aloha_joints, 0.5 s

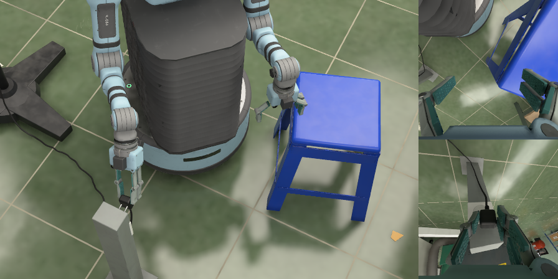R joints 14 8 92 -2 -75 41, 491 -296 519, 51 -17 -84, 59 78 21, 36. L joints 11 0 101 0 -113 0, 357 212 502, 0 0 -100, 0 100 0, 120. Torso joints 81. Camera 1339 -333 2172, -49 16 -86, 30 95 1
[0.200, 0.001, 1.765, 0.001, -1.965, 0.000, 1.00, 0.240, 0.147, 1.612, -0.027, -1.309, 0.710, 0.30, 0.081]

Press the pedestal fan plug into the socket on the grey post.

[0.199, 0.001, 1.765, 0.001, -1.964, 0.000, 1.00, 0.237, 0.130, 1.384, -0.052, -1.073, 0.728, 0.18, 0.081]
